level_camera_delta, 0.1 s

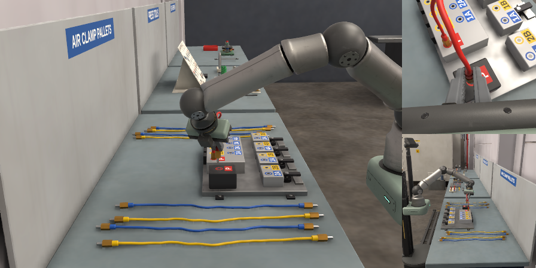R 39 412 1198, 25 72 65, 93 0 -37, 11. Base. Camera 552, -1 30 95, 100 2 0

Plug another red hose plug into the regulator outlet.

R502512503502500499489
